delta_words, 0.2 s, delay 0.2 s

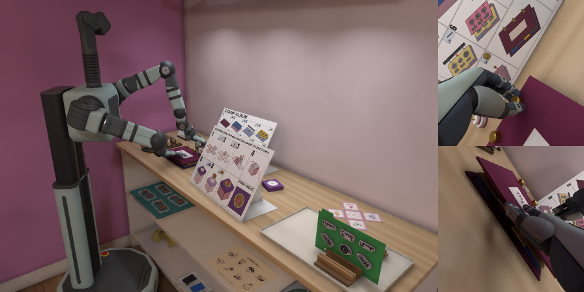R -261 688 1603, 13 98 14, 64 -20 74, 41, tips 58 74 72, 29 123 78, 4 132 82, -20 125 78. L -100 642 1665, 0 100 1, -92 0 -39, 10, tips 11 -30 106, 18 -52 106, 4 -53 106, -8 -34 56. Base. Camera 690, 0 34 94, 100 0 0

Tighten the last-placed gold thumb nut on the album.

R down 5 near 2 tipnear 1 tipleft 1 close 15t499500500i500500500m499489512r500500500 L left 1 down 1 away 3 cw 29 close 10t499486495i499506498m499507497r500500500
